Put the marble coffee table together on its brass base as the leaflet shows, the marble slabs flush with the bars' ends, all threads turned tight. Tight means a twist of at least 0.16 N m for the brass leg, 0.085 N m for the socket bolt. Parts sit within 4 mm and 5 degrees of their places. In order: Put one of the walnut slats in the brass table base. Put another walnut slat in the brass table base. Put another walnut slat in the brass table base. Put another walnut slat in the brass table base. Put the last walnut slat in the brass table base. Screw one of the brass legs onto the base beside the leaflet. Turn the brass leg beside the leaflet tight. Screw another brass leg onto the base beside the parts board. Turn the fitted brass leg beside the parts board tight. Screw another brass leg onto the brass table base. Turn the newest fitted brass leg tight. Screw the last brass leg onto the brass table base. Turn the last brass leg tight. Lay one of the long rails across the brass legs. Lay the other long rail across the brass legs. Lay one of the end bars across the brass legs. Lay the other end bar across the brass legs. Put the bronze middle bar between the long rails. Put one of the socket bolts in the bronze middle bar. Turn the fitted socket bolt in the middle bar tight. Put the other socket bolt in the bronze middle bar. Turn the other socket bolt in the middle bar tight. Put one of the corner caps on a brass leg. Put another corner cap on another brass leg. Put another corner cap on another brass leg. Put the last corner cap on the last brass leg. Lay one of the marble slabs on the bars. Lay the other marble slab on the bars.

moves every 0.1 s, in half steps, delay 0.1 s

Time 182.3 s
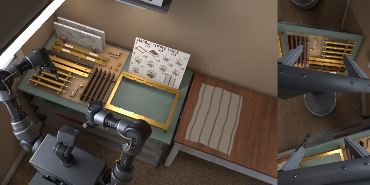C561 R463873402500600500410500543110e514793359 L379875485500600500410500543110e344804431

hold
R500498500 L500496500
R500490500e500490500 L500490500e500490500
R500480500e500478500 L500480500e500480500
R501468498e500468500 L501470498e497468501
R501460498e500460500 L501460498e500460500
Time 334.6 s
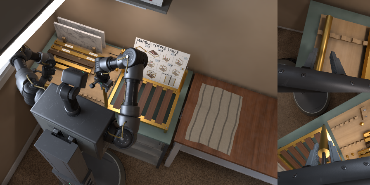C561 R466887467500600500417500556025e511777448 L348945515461591515535500594035e336835499

R500504500500588500500
R500504500500614500500
R500504500500618500500
R500504500500620500500
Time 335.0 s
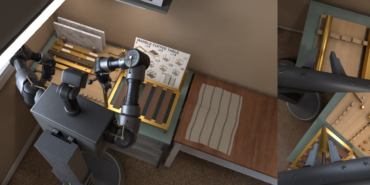C561 R466888467500600500455500589025e514782450 L349945515461591515535499594035e336835500

R500504500502620501500
R500504500502620501500e511522505
R500504500502622501500
R500504500502620501500
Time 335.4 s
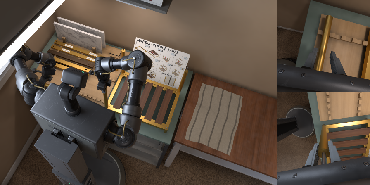C561 R466888467500600500546500589025e517787451 L349945515461591515535500594035e336835499

R500504500502618501500
R500504500502620501500
R500504500502622501500e505516504
R500504500502620501500e504506501
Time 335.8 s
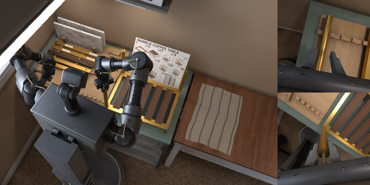C561 R467888467500600500593500537025e519791452 L349945515461591515535500594035e336835499

R500504500502620501500
R500504500503620499500
R500504500503618499500
R500504500503618499500e503514503
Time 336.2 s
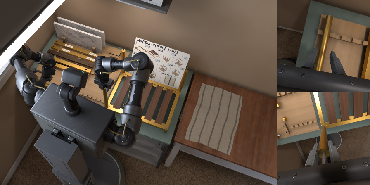C561 R467888467500600500590500456025e520794453 L349945515461591515535500594035e336835499

R500504500502618501500e497506501
R500504500502620501500e494488498
R500504500502620501500e492494500
R500504500503620499500
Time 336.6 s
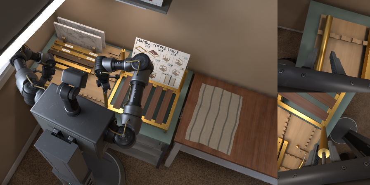C561 R467888467500600500528500404025e520795453 L349944515461591515535499594035e336835499

R500504500503620499500e493504502
R500504500502620501500e494496500
R500504500502620501500
R500504500503620499500
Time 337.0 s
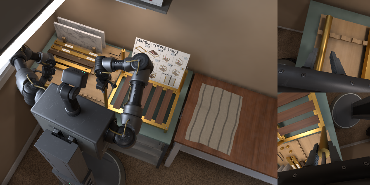C561 R467888467501600500448500414025e520794453 L349944515461591515535499594035e336835499

R500504500503614499500e505520504
R500504500503576499500
hold
hold
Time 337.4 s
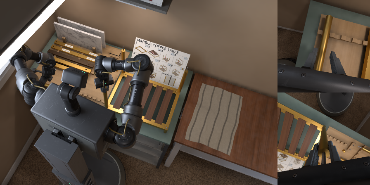C561 R467888467500600500405500470025e521797453 L349945515461591515535500594035e336835499

hold
R500506500503496499511
R500506500503486499500
R500504500501448498500
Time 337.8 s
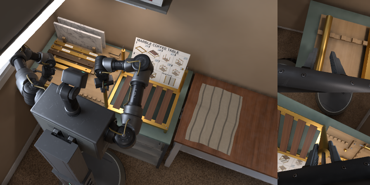C561 R467888467501600500405500470034e521797453 L349945515461591515535500594035e336835499

R500500500500410500500e490480497
R500498500500386500500
R500500500500382500500
R500500500500382500500
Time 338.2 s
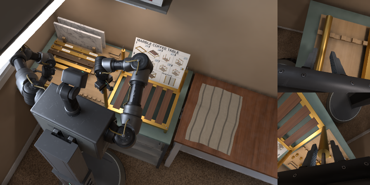C561 R466889467501600500449501414036e520794453 L349945515461591515535500594035e336835499

R502500501500384500500e491476495
R502498501500382500500
R501498498501382498500
R499500497501382498500
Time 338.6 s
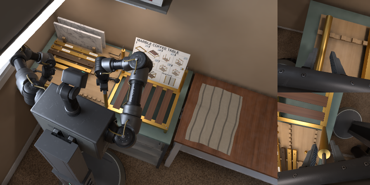C561 R467889467501600501529501404036e518789452 L349945515461591515535500594035e336835499

R501500498500382500500e487476494
R502500501498382499500
R502500501498380499500
R500500500500382500500
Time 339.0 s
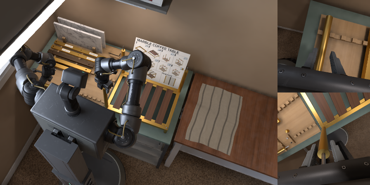C561 R467889467501600501585500448036e516786451 L349945515461591515535500594035e336835499

R500500500500382500500e487476494
R500498500500382500500
R500498500500382500500
R499500497500384500500
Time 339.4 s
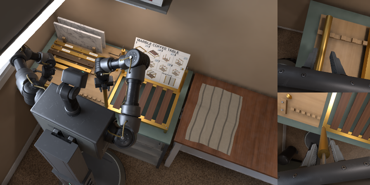C561 R467889467500600501593500537036e513781450 L349945515461591515535500594035e336835499

R501500498498382499500
R500500500498380499500e496496499
R499500502500380500500
R500500500500382500500e506508502
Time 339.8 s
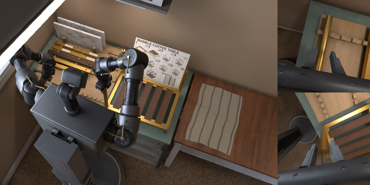C561 R466889467500600500535500594036e511779449 L349945515461591515535500594035e336835499

R503500499500382500500
R501500498498382499500e504504501
R502500501500382500500
R500500500500382500500
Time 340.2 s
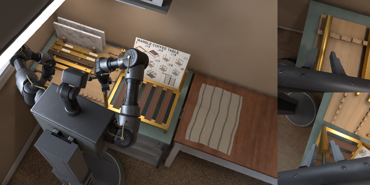C561 R466889467500600500464500593036e511779449 L349945515461591515535500594035e336835499

R500498500500382500500
R499498497498380499500
R501500498499388497481
R500500500500424500500
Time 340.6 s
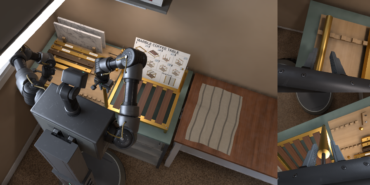C561 R466889467500600500407500536036e509777448 L349945515461591515535500594035e336835499

R502500501500472500500
R502500501500534500500
R500500500500586500500
R500500500500614500500
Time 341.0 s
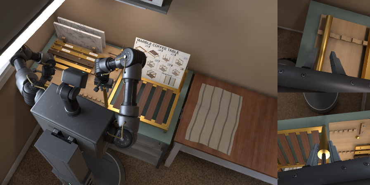C561 R466889467500600500408500540026e509777448 L349945515461591515535500594035e336835499

R500500500500620500500
R500500500502620501500
R500500500502618501500
R500500500502618501500e517516505
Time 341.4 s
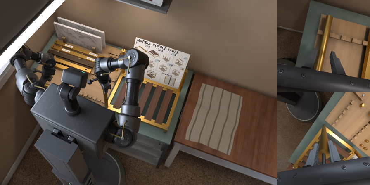C561 R466889467501600500468500595026e513782450 L349945515461591515535500594035e336835499

R500500500502618501500
R500500500502620501500
R500500500502618501500
R500500500502616501500
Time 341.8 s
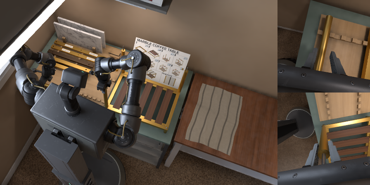C561 R466889467501600500540500592026e515785451 L349945515461591515535500594035e336835499

R500500500502618501500e513518504
R500500500502618501500
R500500500504618501500
R500500500504618501500
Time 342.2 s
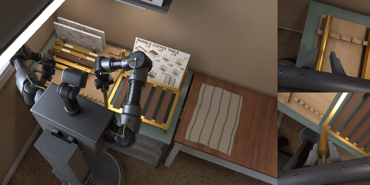C561 R466889467500600500594500533026e518789452 L349945515461591515535500594035e336835499

R500500500502618501500
R500500500502620501500e503518503
R501500498502618501500
R500500500502618501500
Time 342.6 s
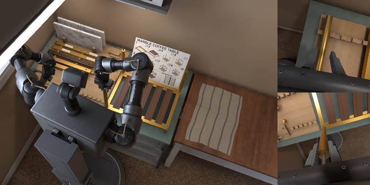C561 R467889467500600501582500443026e520795453 L349945515461591515535500594035e336835499

R498500499502618501500e500498500
R498500499502618501500
R498500499502618501500e500500500
R498500499502618501500e496494499
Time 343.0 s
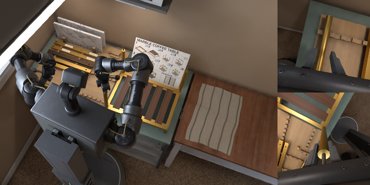C561 R467889467501600500524500403026e520795453 L349945515461591515535500594035e336835499

R498500499502620501500e496492499
R498500499502620501500
R500500500502618501500e500500500
R500500500502618501500e496494499
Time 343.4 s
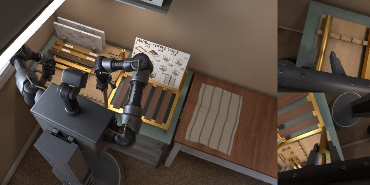C561 R467889467501600500436500423026e520796453 L349945515461591515535500594035e336835499

R500500500503610499500
R499500502503572499500
hold
R499500502503506499500
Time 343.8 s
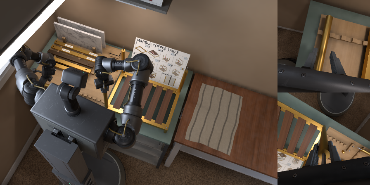C561 R467889467500600499406500465026e521796453 L349945515461591515535500594035e336835499

hold
hold
hold
R499500502503496499510
R499500502503484499500
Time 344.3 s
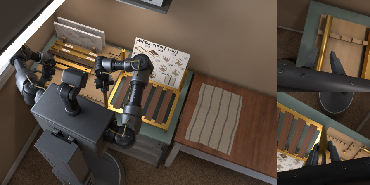C561 R467889467501600500406500466026e520796453 L349945515461591515535500594035e336835499

R499500502503446499500
R500500500501408498500e490478497
R501500498500386500500
R501500498500382500500
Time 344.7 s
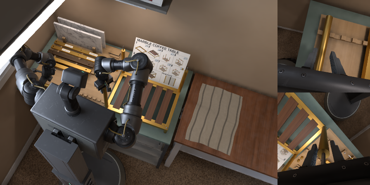C561 R466889467501600500430501429036e519794453 L349945515461591515535500594035e336835499

R503500499500382500500e491476495
R502500501499382497500
R500498500500384500500
R498498499500382500500e489478495
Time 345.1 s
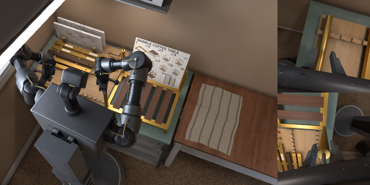C561 R466889467501600501515501401036e517789452 L349945515461591515535500594035e336835499

R500498500500384500500
R503500499498382499500
R501500498500380500500e487476494
R500500500500382500500
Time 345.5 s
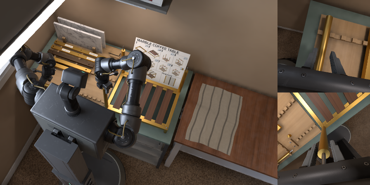C561 R467889467500600500577500436036e516786451 L349945515461591515535500594035e336835499

R500500500500384500500
R500500500500382500500
R500500500500382500500e483478493
R500498500500382500500e492492498
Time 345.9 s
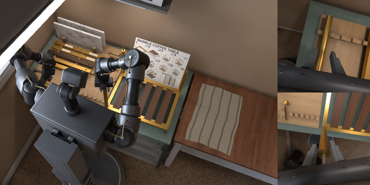C561 R467889467500600501599500513036e513781450 L349945515461591515535500594035e336835500

R501498498500382500500
R500500500500382500500e498498499
R502500501501382498500e500504500
R500500500500384500500
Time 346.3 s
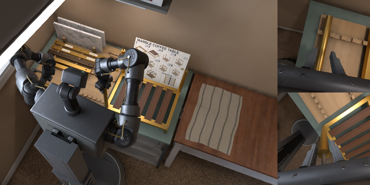C561 R466889467500600501557500582036e511779449 L349945515461591515535500594035e336835500

R500500500498384499500e502502501
R503500499498382499500e497500501
R500500500500382500500
R500500500500384500500e500500500
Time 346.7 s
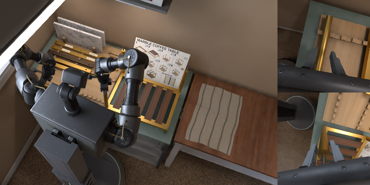C561 R467889467500600500478500598036e512780450 L349945515461591515535500594035e336835499

R500498500500382500500
R501500498498382499500
R500500500501382498500
R501500498500388500481
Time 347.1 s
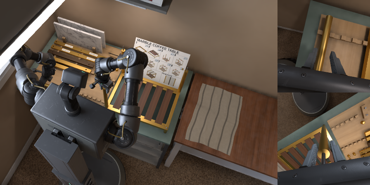C561 R467889467501600500414501551036e510779449 L349945515461591515535500594035e336835499

R501498498500424500500
R501500498498472499500
R500500500500536500500
R500500500500586500500
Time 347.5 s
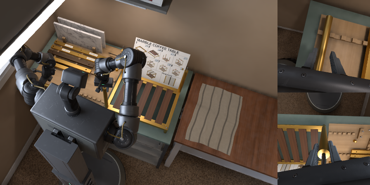C561 R467889467501600500401501512026e508776448 L349945515461591515535500594035e336835499

R500500500500612500500
R500500500500618500500
R500500500500620500500
R500500500502618501500
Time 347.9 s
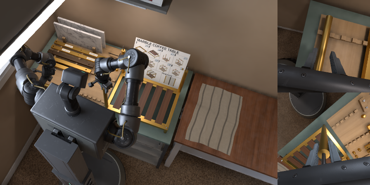C561 R466889467501600500437500578025e512780450 L349945515461591515535500594035e336835499

R500500500502618501500
R500500500502618501500e515518505
R500500500502618501500
R500502500502618501500
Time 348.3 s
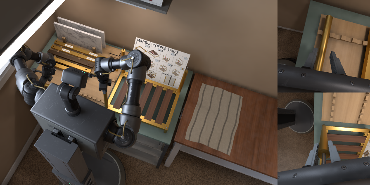C561 R467889467501600500515500599025e515785451 L349945515461591515535500594035e336835499

R500502500502618501500
R500502500502618501500e513520504
R500502500504620501500
R500502500504618501500
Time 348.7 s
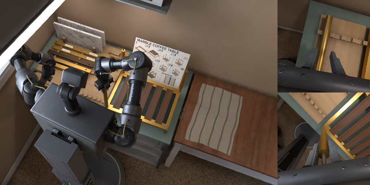C561 R467889467500600500583500556025e518789452 L349945515461591515535500594035e336835499

R500502500502618501500
R500502500502616501500
R500502500502618501500e505518504
R500502500502618501500
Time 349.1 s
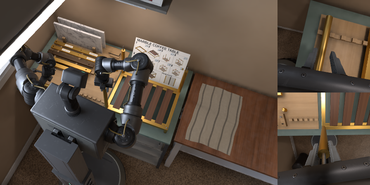C561 R467889467500600500597500477025e520794453 L349945515461591515535500594035e336835499

R500502500502620501500e496502501
R500502500502620501500e496496499
R500502500502618501500
R500502500502620501500e496502501
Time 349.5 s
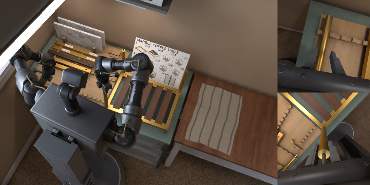C561 R467889467500600500548500412025e520795453 L349945515461591515535500594035e336835500

R500502500502618501500e494494500
R500502500502618501500
R500502500503618499500e499508502
R500502500502618501500e496494499
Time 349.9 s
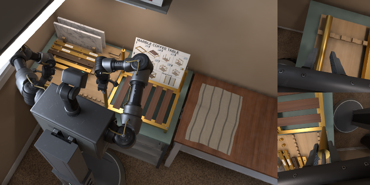C561 R467889467501600500468500405025e520795453 L349945515461591515535499594035e336835500

R500502500502620501500
R500502500503610499500
R500502500503574499500
hold
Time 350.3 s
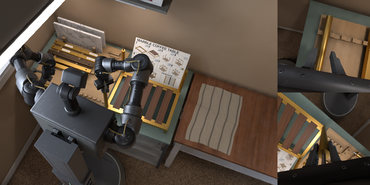C561 R467889467501600500410500456025e521797453 L349945515461591515535500594035e336835499

hold
hold
R500502500501496498511
R500502500501484498500
R500502500503448499500e494486498
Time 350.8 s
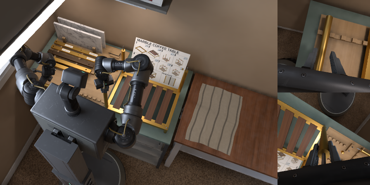C561 R467889467501600500408500461025e521797453 L349945515461591515535500594035e336835499

R500500500501412498500
R500498500500390500500
R500498500500386500500e493476496
R502500501500386500500
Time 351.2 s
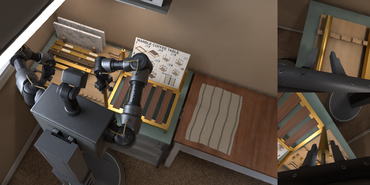C561 R466890467501600500448501415036e519793453 L348945515461591515535500594035e336835499

R500500500500388500500
R500500500498386499500
R500498500500386500500e487474494
R500500500500386500500
